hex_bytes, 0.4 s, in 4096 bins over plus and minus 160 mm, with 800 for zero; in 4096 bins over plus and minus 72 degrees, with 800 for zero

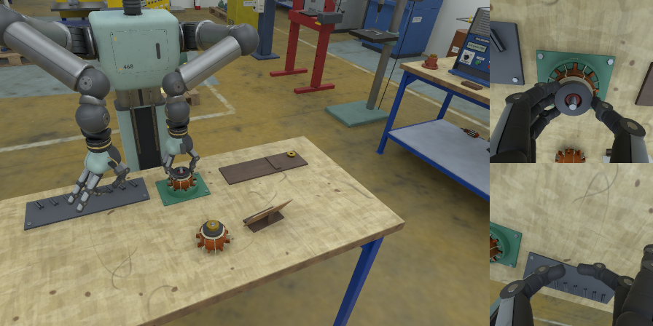R -356 615 714, 0 100 0, -62 0 -78, 15, tips 0 -17 129, 23 103 129, 0 15 130, -23 103 129. L -193 685 915, -2 100 -1, 90 2 43, 53, tips 0 39 145, 23 -25 146, 0 -32 147, -23 -23 147. Base. Camera 771, 3 57 82, 100 -5 0

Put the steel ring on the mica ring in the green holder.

800800800800800800E108008008008008008008008008008008008008047FA818800800800A9080088381A8007C38178007C080E8007C3818800800800
